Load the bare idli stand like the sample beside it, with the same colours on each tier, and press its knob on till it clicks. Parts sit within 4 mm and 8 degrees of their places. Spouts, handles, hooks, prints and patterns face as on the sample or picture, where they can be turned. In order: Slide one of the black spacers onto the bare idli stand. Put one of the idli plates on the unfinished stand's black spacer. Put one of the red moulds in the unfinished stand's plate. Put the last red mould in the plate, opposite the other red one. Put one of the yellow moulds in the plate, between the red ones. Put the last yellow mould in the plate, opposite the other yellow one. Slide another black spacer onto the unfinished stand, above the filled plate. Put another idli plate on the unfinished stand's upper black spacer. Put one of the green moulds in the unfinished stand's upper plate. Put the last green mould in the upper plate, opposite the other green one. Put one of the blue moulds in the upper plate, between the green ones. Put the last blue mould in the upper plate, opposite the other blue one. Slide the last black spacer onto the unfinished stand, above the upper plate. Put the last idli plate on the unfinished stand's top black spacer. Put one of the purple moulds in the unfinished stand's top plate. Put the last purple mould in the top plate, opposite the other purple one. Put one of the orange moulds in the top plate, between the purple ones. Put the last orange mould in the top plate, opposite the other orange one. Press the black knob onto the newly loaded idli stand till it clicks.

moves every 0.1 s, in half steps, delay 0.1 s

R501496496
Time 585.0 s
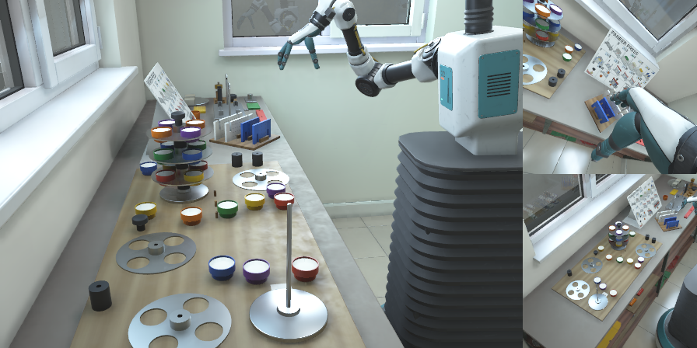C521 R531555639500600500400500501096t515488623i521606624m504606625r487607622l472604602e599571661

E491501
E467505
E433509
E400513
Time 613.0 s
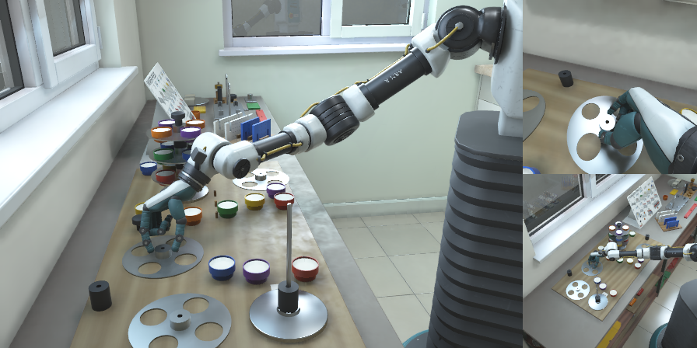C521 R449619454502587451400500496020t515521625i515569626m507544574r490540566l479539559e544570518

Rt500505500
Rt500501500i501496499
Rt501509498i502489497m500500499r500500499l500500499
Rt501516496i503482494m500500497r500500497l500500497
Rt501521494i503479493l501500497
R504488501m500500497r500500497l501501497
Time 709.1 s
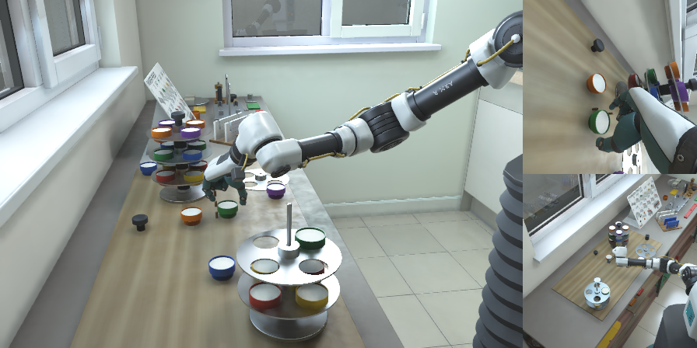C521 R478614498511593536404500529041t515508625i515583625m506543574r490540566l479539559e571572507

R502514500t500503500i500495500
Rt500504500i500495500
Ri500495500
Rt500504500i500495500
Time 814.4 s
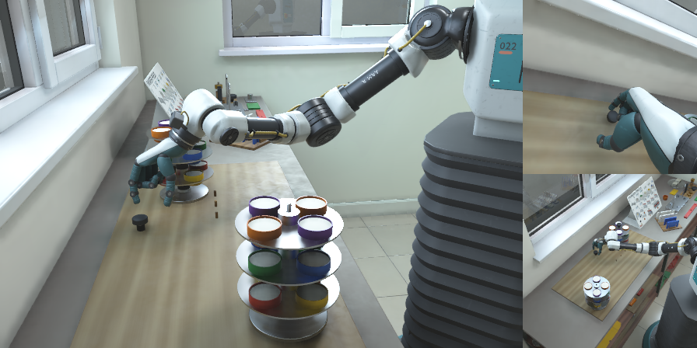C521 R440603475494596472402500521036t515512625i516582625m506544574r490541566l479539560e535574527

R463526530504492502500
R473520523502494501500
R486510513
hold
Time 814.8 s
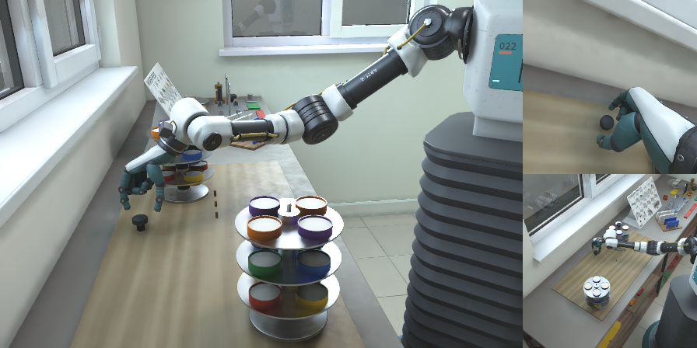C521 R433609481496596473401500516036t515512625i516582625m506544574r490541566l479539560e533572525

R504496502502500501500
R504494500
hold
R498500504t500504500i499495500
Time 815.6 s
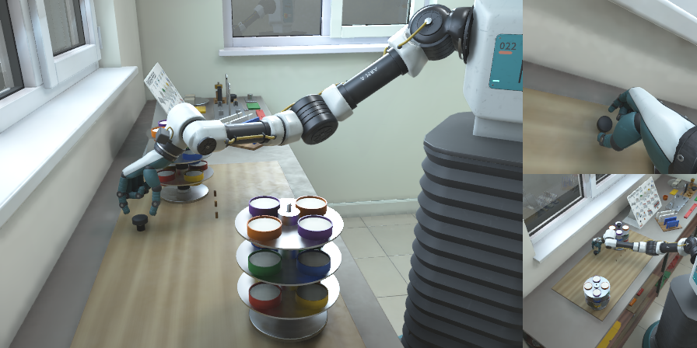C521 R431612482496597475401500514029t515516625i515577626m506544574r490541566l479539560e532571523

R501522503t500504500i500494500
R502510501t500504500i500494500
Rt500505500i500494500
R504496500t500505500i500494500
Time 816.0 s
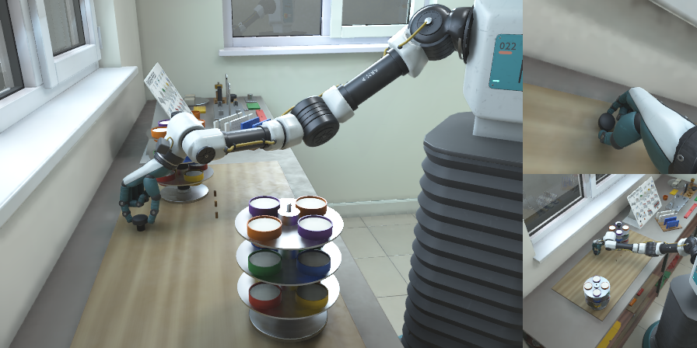C521 R430617483496597475401500514021t515521625i515569626m506544574r490541566l479539560e533572521

Rt500501500i500498500
Rt501515496i502484495m500500499r500500499l500500499
Rt503529490i505471488m500500497r500500497l500500497
Rt504539484i507463482
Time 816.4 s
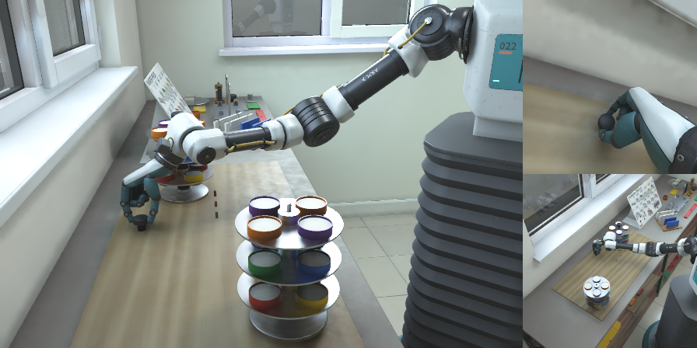C521 R430617482496597475401500514018t515523624i515566625m506544573r490541565l479539559e533572521

Rm500500497r500500497l501500497
Rm500500497r500500497
R504494502m500500497l501500498
Rm500500497r500500497l500500498
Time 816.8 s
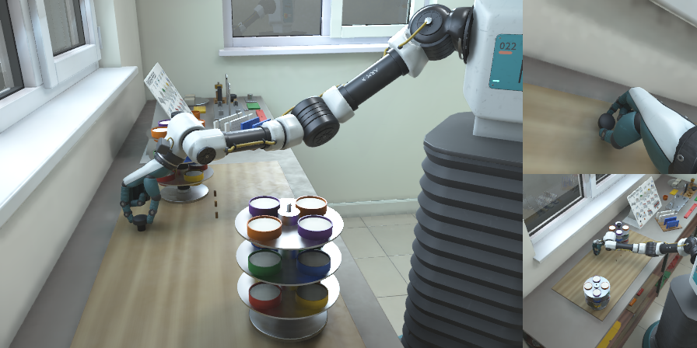C521 R430617482496597475401500514016t515524624i515566625m506544569r490540561l479540555e533572521

hold
Rm500500497r500501497l500500498
hold
Rm500500497l500501498
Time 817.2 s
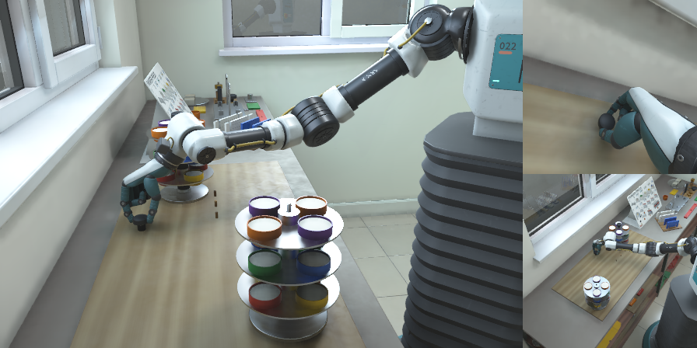C521 R430617483496597475401500514016t515524624i515566625m506544566r490541558l479540553e533572521

R504492502m500501498r499501498
R507482499
R511466494500498500500
R523446482500496500500m500500499r500502499l500501499
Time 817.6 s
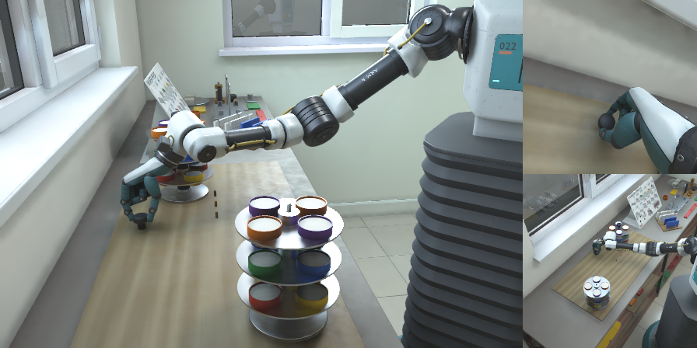C521 R431615482496597474401500514017t515524624i515566625m507545563r490542556l478541551e533572522

R539430465500494500500
R559422443500490500500
R577420428500486500500
R585420419500486500500
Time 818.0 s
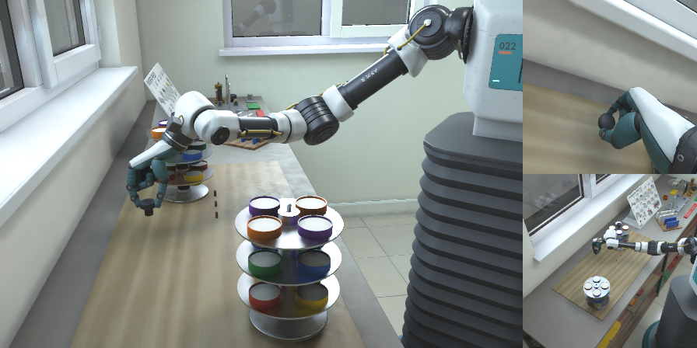C521 R439602474497597474400499509017t515524624i515566625m507545563r490543555l478542551e534572526

R588424416499486497500
R587426414499484497500
R589428414500484500500
R589428414500484500500
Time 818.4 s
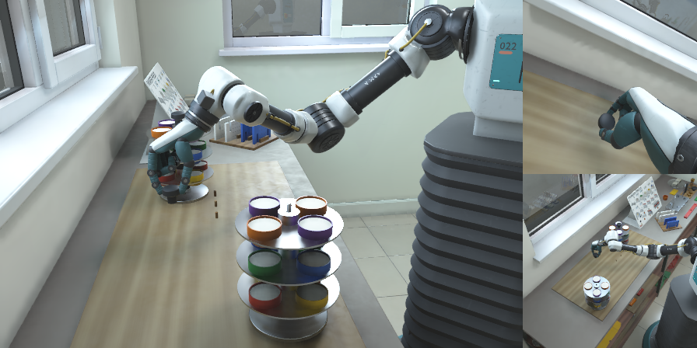C521 R457587457500597474400500498016t515524624i515566625m507545563r490543555l478542551e536576520

R589430414500486500500
R592432413501486498500
R594434412501484498500
R594438414500484500500
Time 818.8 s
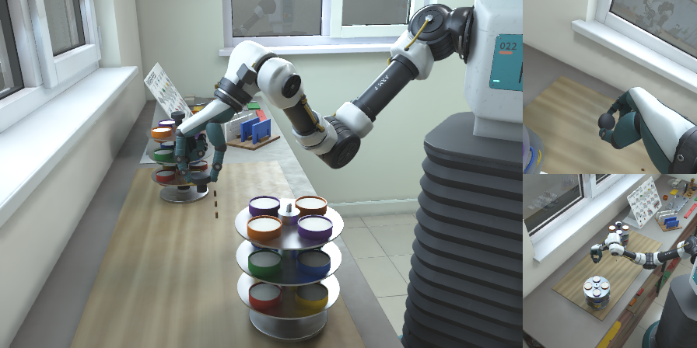C521 R475574440503597475401500489016t515524624i515566625m507545562r490543555l478542551e542579501

R594442412500486500500
R597452411500486500500
R600460410500486500500
R592478418500486500500
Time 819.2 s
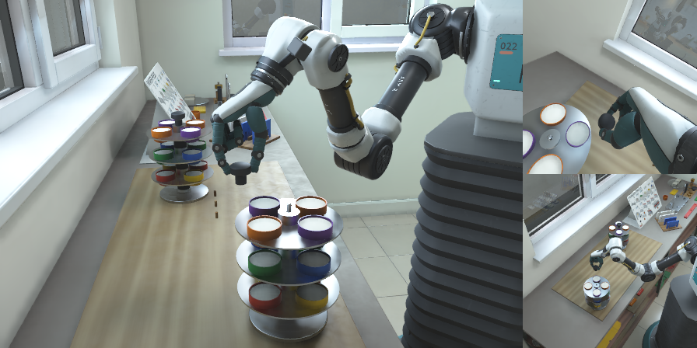C521 R494564422505597475402499479016t515524624i515566625m507545562r490543555l478542551e554577477

R584490427501488498500
R566500443501492498500
R548500460498494499500
R527500479
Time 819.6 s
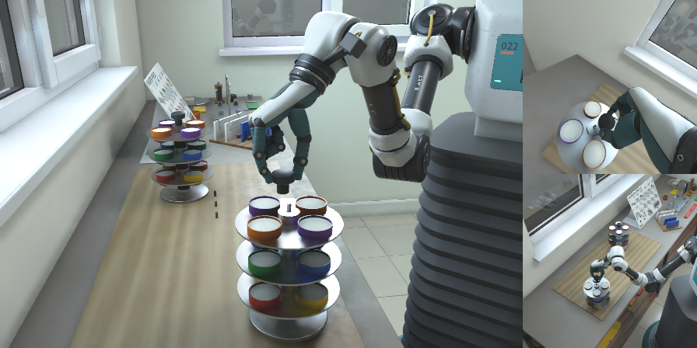C521 R509563408507597476404500472016t515524624i515566625m507545562r490543555l478542551e569574462

hold
hold
hold
hold
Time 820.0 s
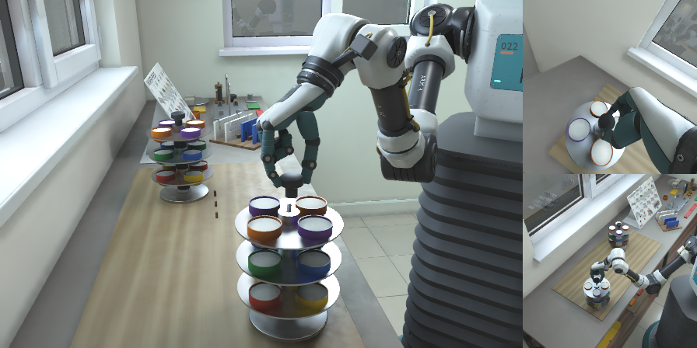C521 R511563406508597475404500471016t515524624i515566625m507545563r490543555l478542551e572574461

hold
R502498501
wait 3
R501500498
R499504497
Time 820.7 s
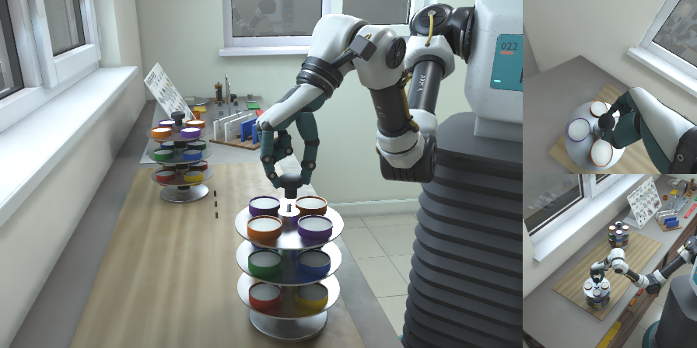C521 R511563406508597475404500471016t515524624i515566625m507545562r490543555l478542551e572574461

R501508498
R502508501
R502508501
R502506501
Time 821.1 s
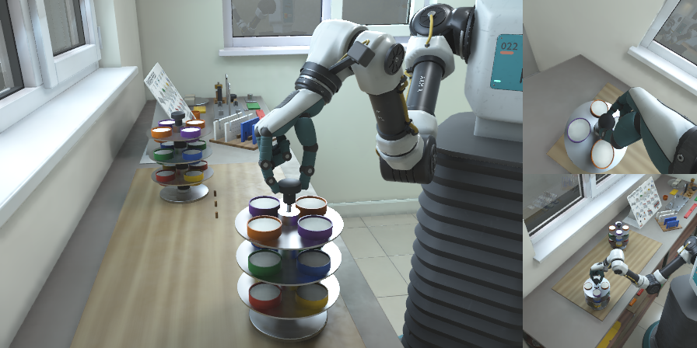C521 R510565406508597475404500471016t515524624i515566625m507545562r490543555l478542551e572575461

R504506500
R504504500
hold
hold
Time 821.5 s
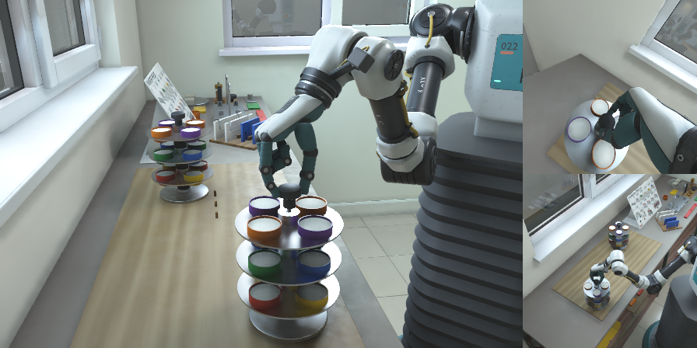C521 R510567406508597475404500471016t515524624i515566625m507545563r490543555l478542551e573576462

hold
R502502501
R502510501
R504516502
R504518502
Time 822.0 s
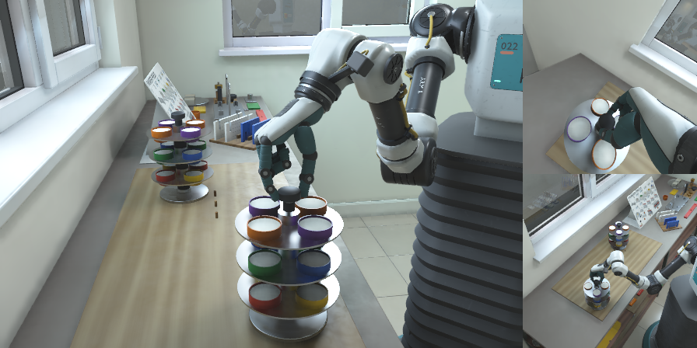C521 R510569406508597475404500471017t516524624i515566625m507545563r490543555l478542551e573577463

R504522500
R503528499
R503534499
R503538499
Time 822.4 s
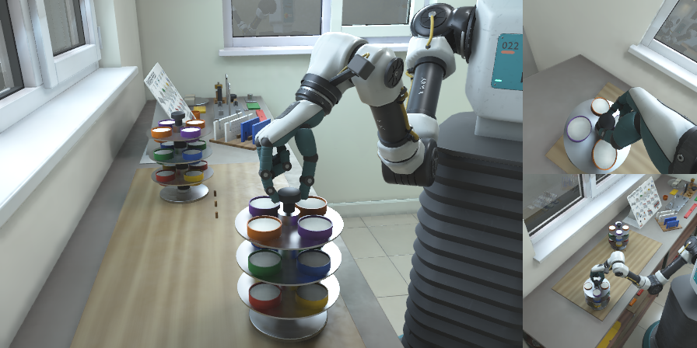C521 R510569406506596473404498471017t517524624i515566625m507545563r490543555l478542551e574578464

R503538497
R503536497
R503524497
R503512497
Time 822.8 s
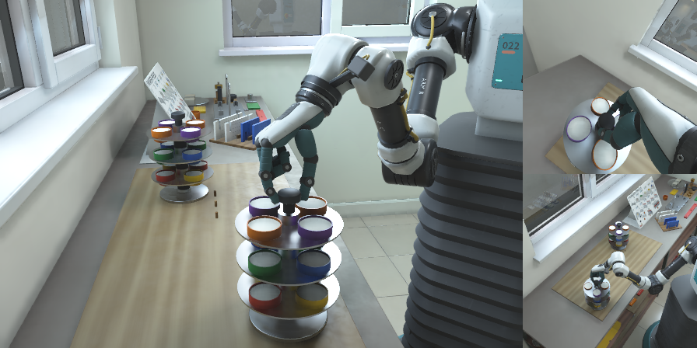C521 R510570406506596473404498471017t518524624i515566625m507545563r490543555l478542551e574579464

R503504497
R505496498
R504490500
R504488500
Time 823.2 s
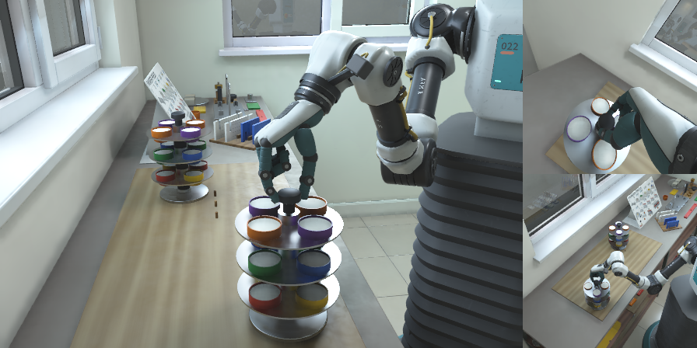C521 R510569406507597475404500471017t517524624i515566625m507545562r490543555l478542551e573578463

R504488500
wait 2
Rt501520495i503480494
Rt501500500i500499500
Rt500498500i500502500
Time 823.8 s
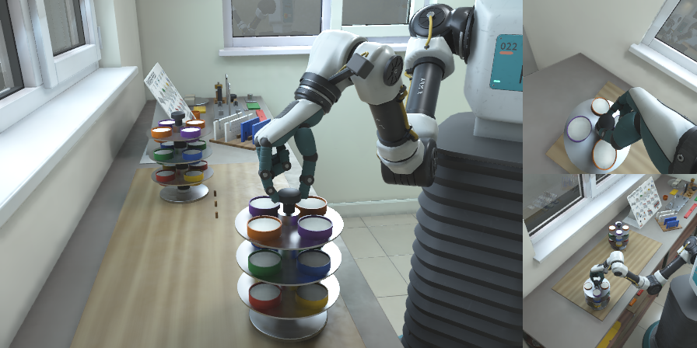C521 R510569406507597475404500471017t516523624i515566625m507545562r490543555l478542551e574577463

Rt500496500i500504500
R504494502t500491500i500510500m500499503r500499502l500499501
R504492502t499488500i500515500m500499507r500496504l501498505
R506480502t499492500i500510500m500499508r500499505l500499504
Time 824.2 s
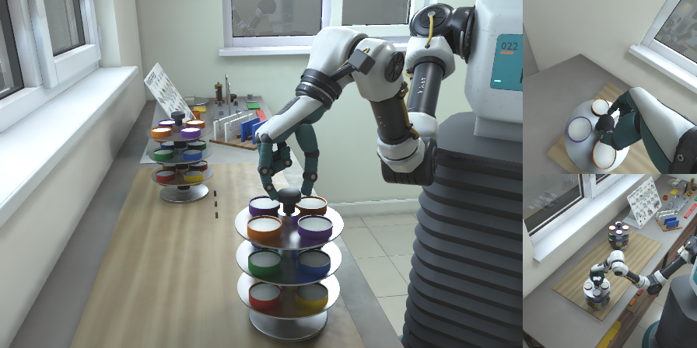C521 R510567406507596475404500471025t516518624i515572626m507544563r490543556l478541551e573577462

R515466505t499497500m500500506r500499503l501498504
R536452511m500500505r500501504l501499504
R558446516t500501500r500500504l501500504
R567448520
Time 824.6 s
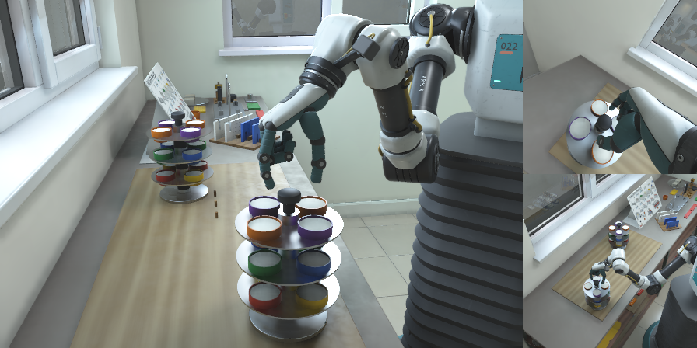C521 R513562407507597475404500471037t515511624i515582626m507543572r490541561l479539556e574574460

R564454519r500500502
R550464515l500500501
R535474511r500499501
R517486505r500499501
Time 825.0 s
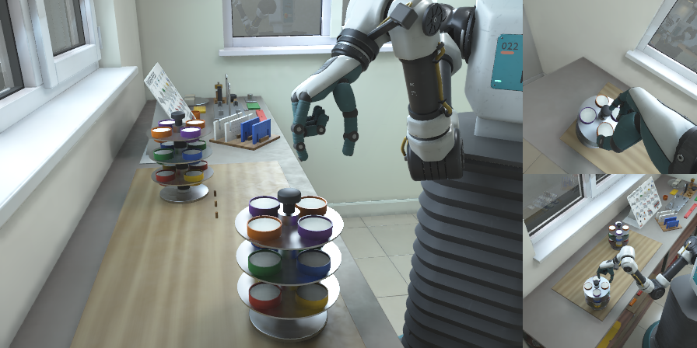C521 R525553410507596475404499471036t515511624i515582626m507543574r490541565l479539559e583571454

R508494501
hold
hold
hold
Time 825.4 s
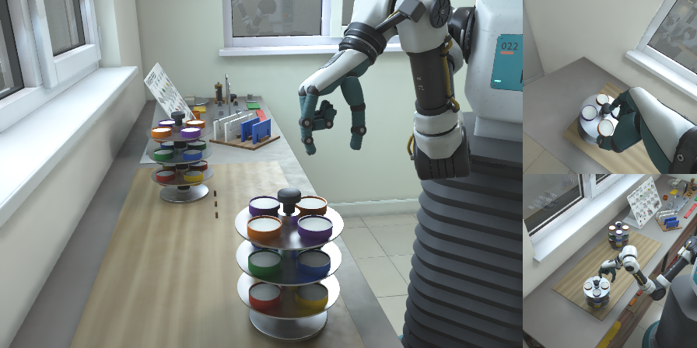C521 R527552411507597475404500471036t515511624i515582626m507543574r490540566l479539560e585570453

hold
hold
hold
hold
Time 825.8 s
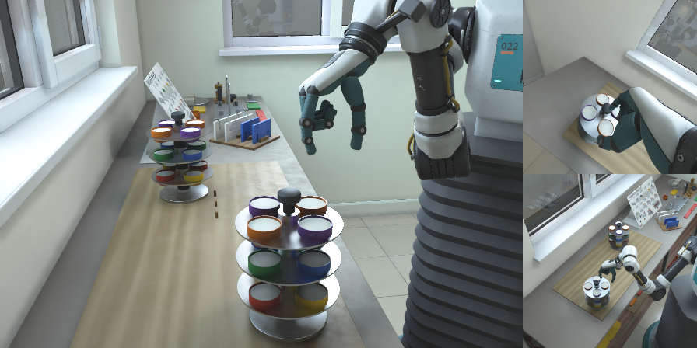C521 R527552411508597475404500471036t515511624i515582626m507543574r490540566l479539560e585570453

hold
hold
hold
hold
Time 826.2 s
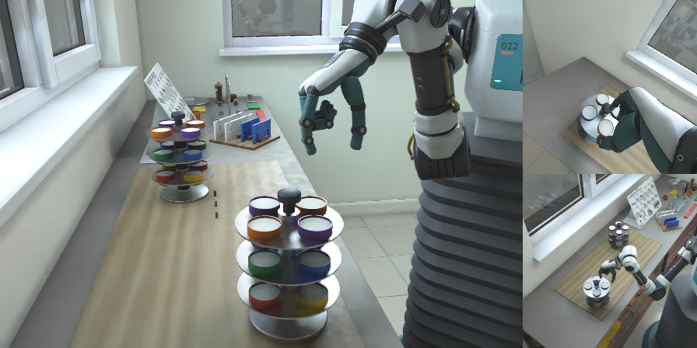C521 R527552411508597475404500471036t515511624i515582626m507543574r490540566l479539560e585570453

done
